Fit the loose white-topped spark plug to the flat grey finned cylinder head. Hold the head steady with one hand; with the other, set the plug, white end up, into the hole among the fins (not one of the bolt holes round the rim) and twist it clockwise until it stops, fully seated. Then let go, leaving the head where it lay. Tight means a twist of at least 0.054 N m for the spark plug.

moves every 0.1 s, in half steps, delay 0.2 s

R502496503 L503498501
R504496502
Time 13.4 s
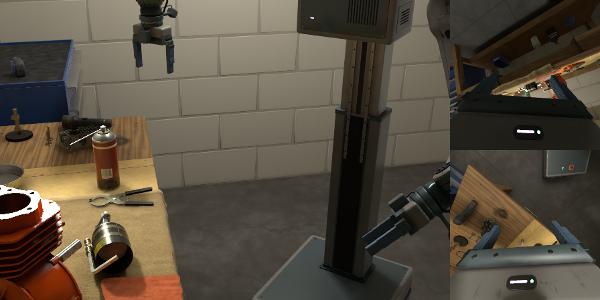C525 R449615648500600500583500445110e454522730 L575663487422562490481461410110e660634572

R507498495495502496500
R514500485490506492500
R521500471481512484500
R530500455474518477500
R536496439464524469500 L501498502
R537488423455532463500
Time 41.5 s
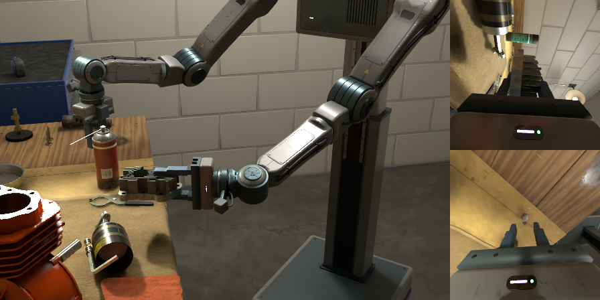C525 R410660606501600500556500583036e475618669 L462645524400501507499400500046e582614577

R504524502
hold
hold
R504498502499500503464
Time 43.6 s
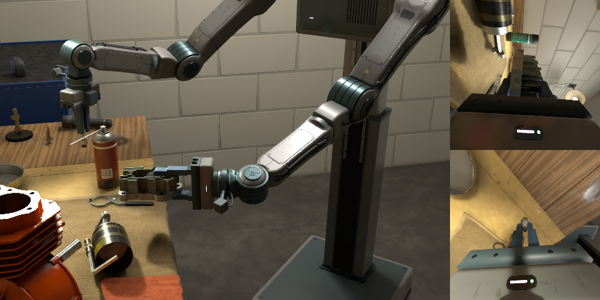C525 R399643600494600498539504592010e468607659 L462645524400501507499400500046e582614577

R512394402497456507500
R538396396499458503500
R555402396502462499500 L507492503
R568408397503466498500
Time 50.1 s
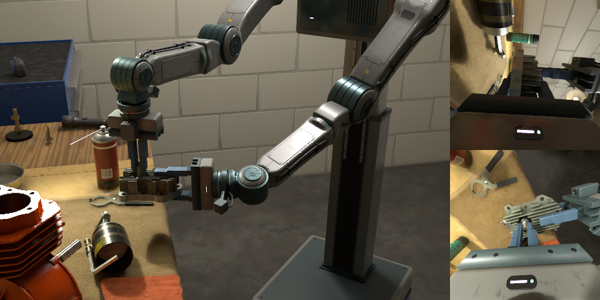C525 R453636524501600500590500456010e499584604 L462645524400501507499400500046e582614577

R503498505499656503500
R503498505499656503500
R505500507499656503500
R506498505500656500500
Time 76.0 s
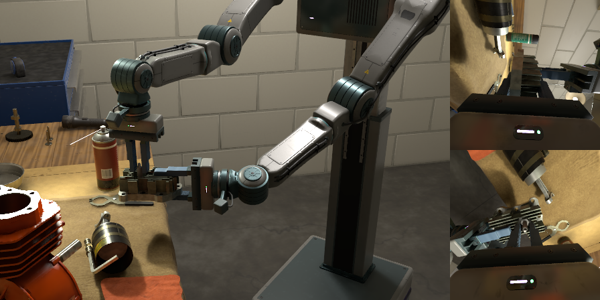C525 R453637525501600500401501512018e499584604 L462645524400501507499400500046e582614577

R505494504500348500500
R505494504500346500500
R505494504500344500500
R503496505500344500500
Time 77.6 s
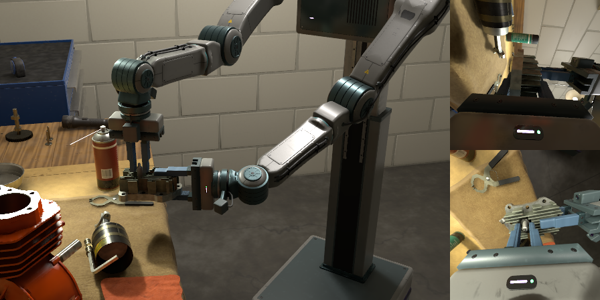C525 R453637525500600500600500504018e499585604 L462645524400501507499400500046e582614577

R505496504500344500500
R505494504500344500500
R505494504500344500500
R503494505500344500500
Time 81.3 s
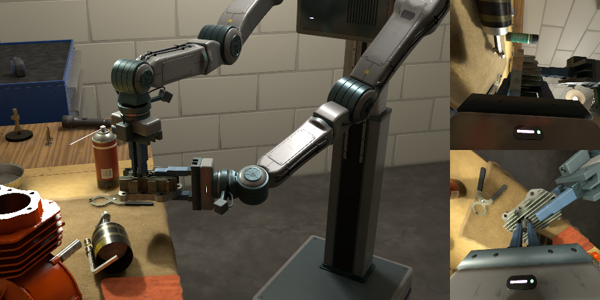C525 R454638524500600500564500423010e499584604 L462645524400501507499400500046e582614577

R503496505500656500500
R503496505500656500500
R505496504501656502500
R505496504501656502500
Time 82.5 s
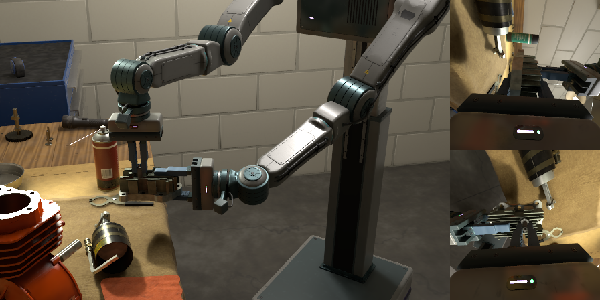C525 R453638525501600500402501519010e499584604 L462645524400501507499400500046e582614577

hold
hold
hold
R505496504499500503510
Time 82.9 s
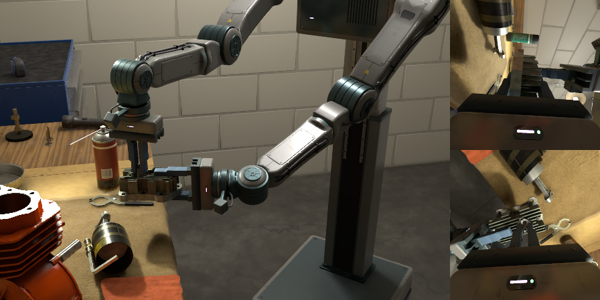C525 R453638525501600500405501530010e499584604 L462645524400501507499400500046e582614577

R505496504499500503508
hold
hold
hold
hold
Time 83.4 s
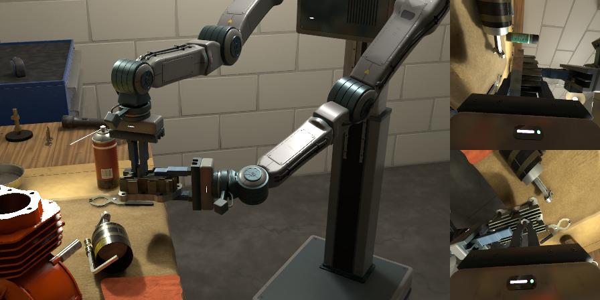C525 R454638525500600500405500530018e499585604 L462645524400501507499400500046e582614577

R503494505500494500500
R503494505500454500500
R503494505500408500500
R503494505500372500500
R503494505500354500500
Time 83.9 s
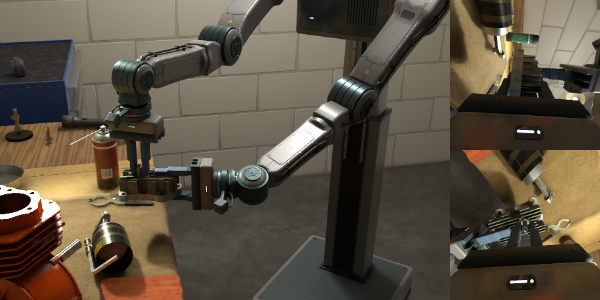C525 R454638525500600500402500520018e499585604 L462645524400501507499400500046e582614577

R505494504500348500500
R505494504499346498500
R505496504499344498500
R503496505500344500500
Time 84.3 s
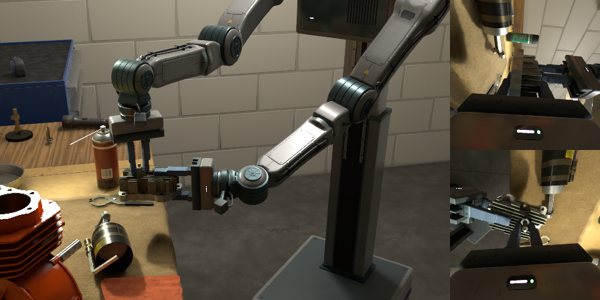C525 R453638525500600500416500446018e499585604 L462645524400501507499400500046e582614577

R503496505500344500500
R503494505500344500500
R505494504500344500500
R505494504500344500500
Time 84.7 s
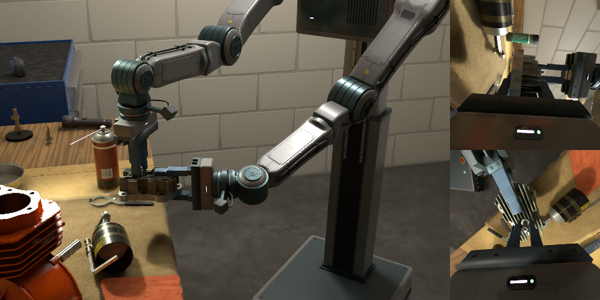C525 R453638525500600500483500401018e499585604 L462645524400501507499400500046e582614577

R505496504500344500500
R505496504500344500500
R503496505500344500500
R503494505500344500500
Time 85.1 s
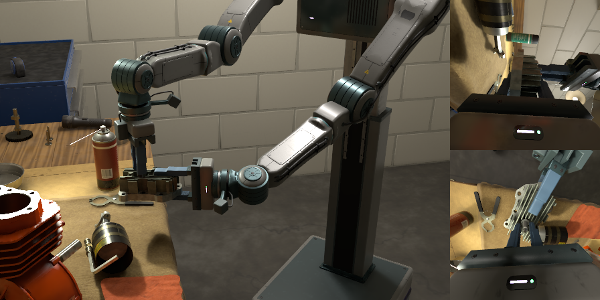C525 R454638524500600500562500422018e499584604 L462645524400501507499400500046e582614577

R503494505500344500500
R503494505500344500500
R505496504500344500500
R505496504500344500500
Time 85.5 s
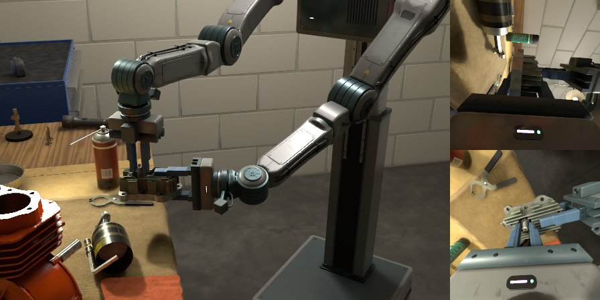C525 R453638525500600500600500494018e499585604 L462645524400501507499400500046e582614577

R505496504500344500500
R503494505500344500500
R503494505500344500500
R503494505500344500500
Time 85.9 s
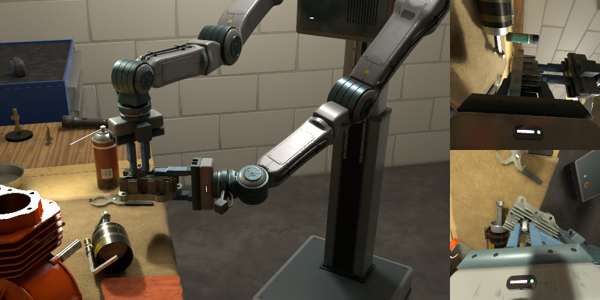C525 R453638524500600500571500570018e499584604 L462645524400501507499400500046e582614577

R503496505500344500500
R505496504500346500500
R505496504499346498500
R505496504499352498500
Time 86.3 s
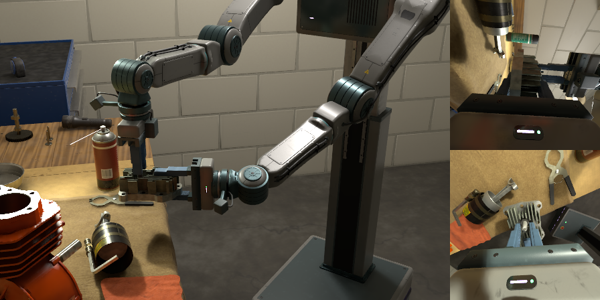C525 R453638524500600501496499600018e499584604 L462645524400501507499400500046e582614577

R503496505500390500500
hold
R503494505500472500500
R505494504500490500482
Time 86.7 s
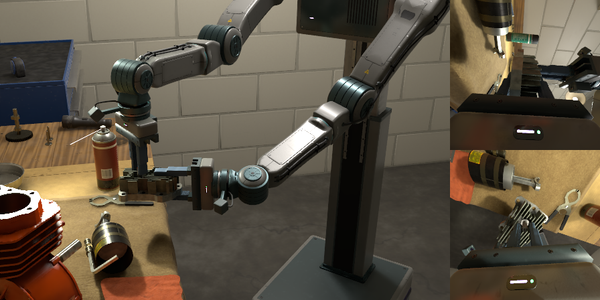C525 R453638524500600500431500572018e499584604 L462645524400501507499400500046e582614577

hold
hold
hold
hold
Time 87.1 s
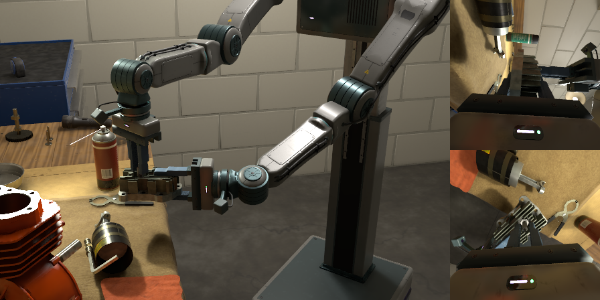C525 R453638524500600501425500566011e499584604 L462645524400501507499400500046e582614577

hold
R505496507498508501500
R505496507498548501500
R505496507500592500500
R503496505500628500500
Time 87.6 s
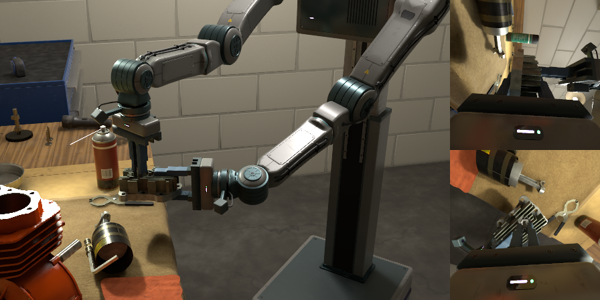C525 R453638525500600500429500571010e499585604 L462645524400501507499400500046e582614577

R505496504500646500500
R505496504501652502500
R505496504501656502500
R505496504501656502500
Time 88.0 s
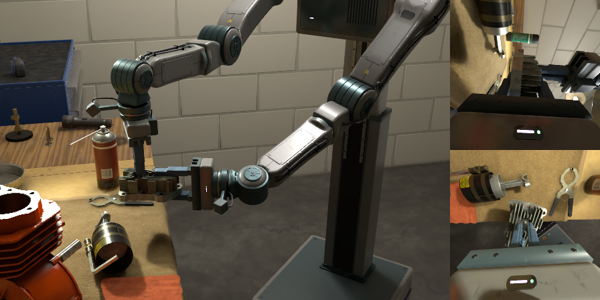C525 R453638524501600500493500600010e499584604 L462645524400501507499400500046e582614577

R503496505501656502500
R503496505501656502500
R503496505498656501500
R503496505499656503500
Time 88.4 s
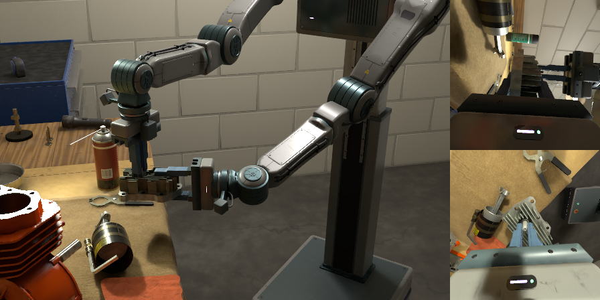C525 R454638524500600501570499572010e499584604 L462645524400501507499400500046e582614577

R503496505498656501500
R503496505500656500500
R505496504500656500500
R505496504501656502500
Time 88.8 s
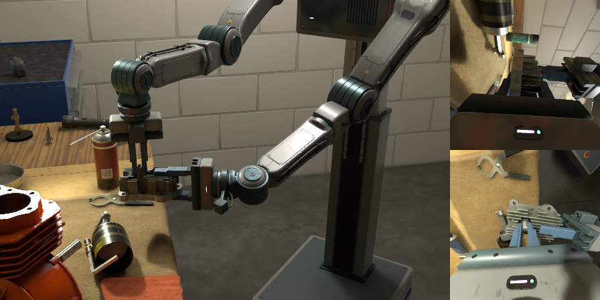C525 R453638524500600500600500496010e499584604 L462645524400501507499400500046e582614577

R503496505501656502500
R503496505499656503500
R503496505499656503500
R503496505499656503500
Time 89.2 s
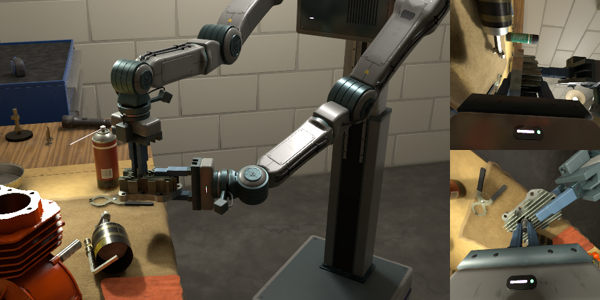C525 R454638524501600501564500423010e499584604 L462645524400501507499400500046e582614577

R503496505500656500500
R505496504500656500500
R505496504500656500500
R503496505501656502500
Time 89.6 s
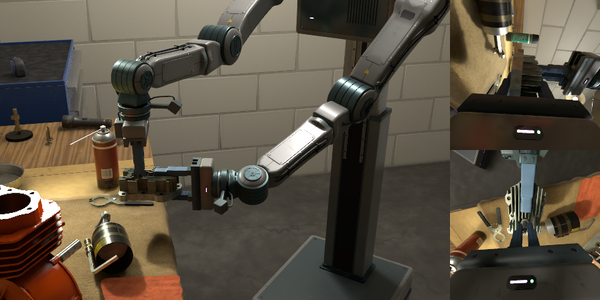C525 R453638524501600500486500401010e499584604 L462645524400501507499400500046e582613577

R503496505499656503500
R503496505499656503500
R503496505499656503500
R503496505500656500500
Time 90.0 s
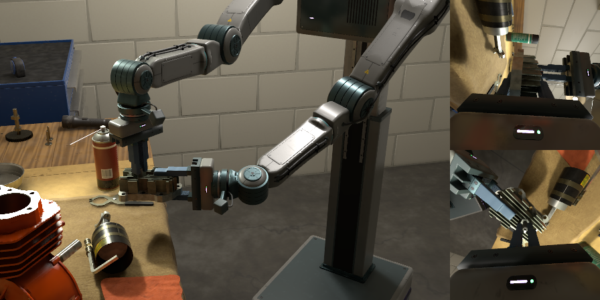C525 R453638524500600500417501444010e499584604 L462645524400501507499400500046e582613577

R503496505500648500500
R503496505500610500500
hold
R505496504499528503500
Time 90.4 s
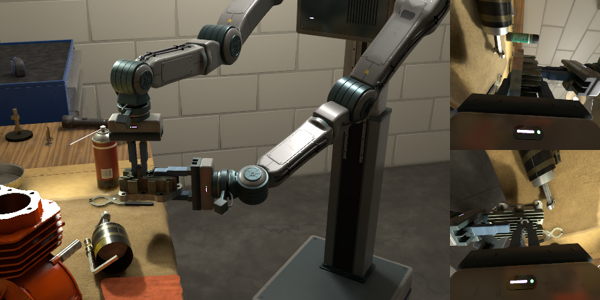C525 R453638524501600500402501519010e499584604 L462645524400501507499400500046e582613577

hold
hold
hold
R503496505500500500510
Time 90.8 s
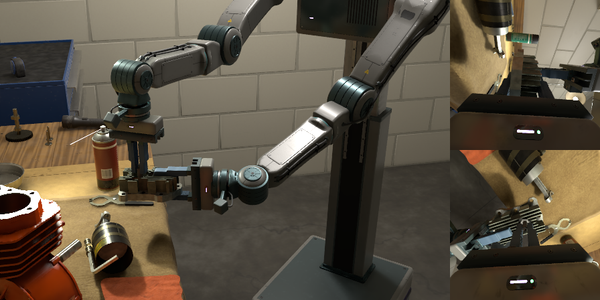C525 R454638524500600500405500531010e499584604 L462645524400501507499400500046e582614577

R503496505500500500508
hold
hold
R505494504498492501500
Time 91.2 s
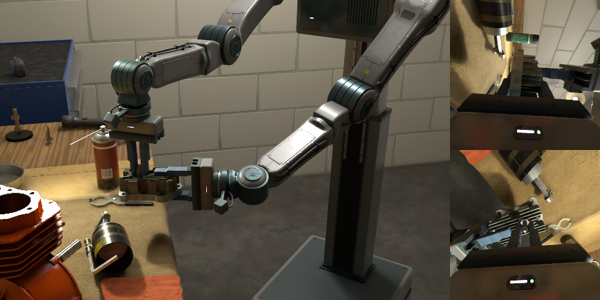C525 R453638524501600500405500531020e499584604 L462645524400501507499400500046e582614577

R505494504498452501500
R505494504500408500500
R503494505500372500500
R503494505500354500500
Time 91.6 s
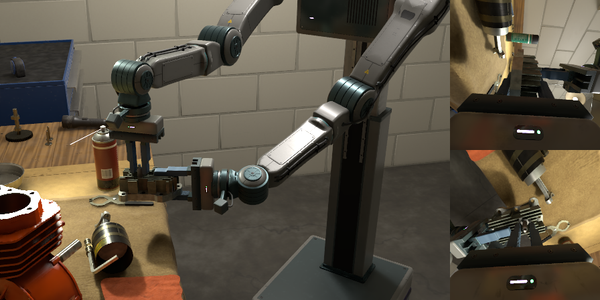C525 R454638524500600500401500513018e499585604 L462645524400501507499400500046e582614577

R503496505500348500500
R503496505500344500500
R505496504500344500500
R505496504500344500500
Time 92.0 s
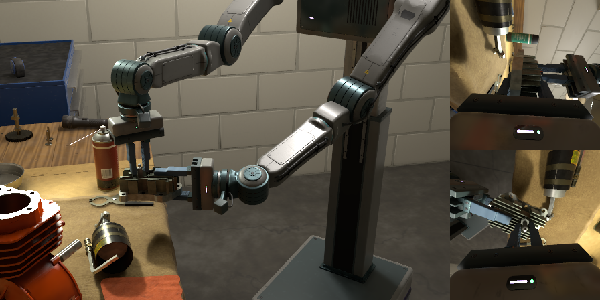C525 R453638524500600500421500438018e499584604 L462645524400501507499400500046e582614577

R505496504500344500500
R503496505500344500500
R503494505499344498500
R505494507499344498500
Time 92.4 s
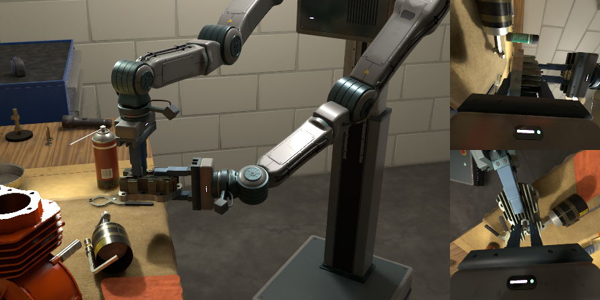C525 R453638524500600500494500400018e499584604 L462645524400501507499400500046e582614577

R505494507500344500500
R506496505500344500500
R505496504500344500500
R505494504500344500500
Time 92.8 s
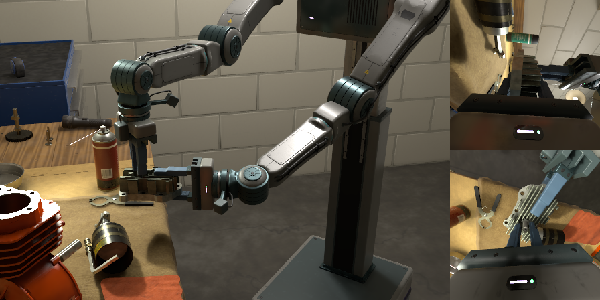C525 R453638525500600500570500428018e499585604 L462645524400501507499400500046e582614577

R505494504500344500500
R503494505500344500500
R503496505500344500500
R503496505500344500500
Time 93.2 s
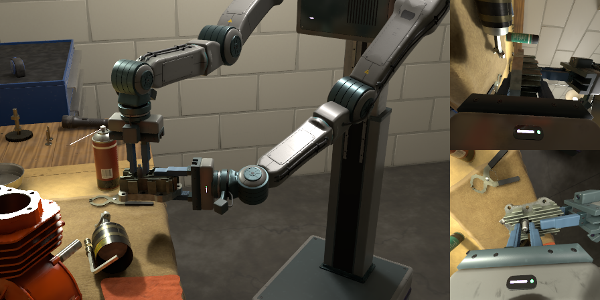C525 R454638525500600501600500504018e499584604 L462645524400501507499400500046e582614577

R503496505500344500500
R505496504500344500500
R505494504499344498500
R505494504499344498500
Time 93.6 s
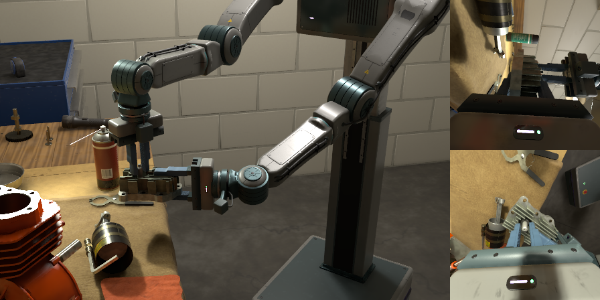C525 R453638525500600501564499577018e499584604 L462645524400501507499400500046e582614577

R503494505499344498500
R503496505498344501500
R503496505498344501500
R505496504498352501500
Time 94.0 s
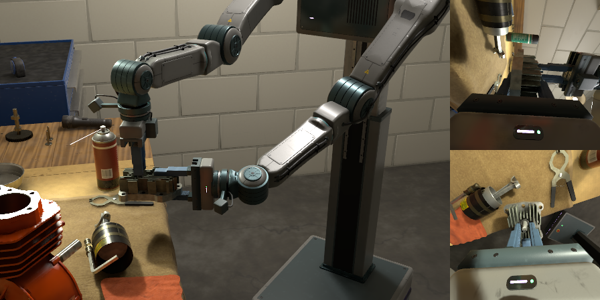C525 R453638524500600500485500599018e499584604 L462645524400501507499400500046e582614577

R505494504500392500500
R505494504500436500500
hold
R503496505500490500482
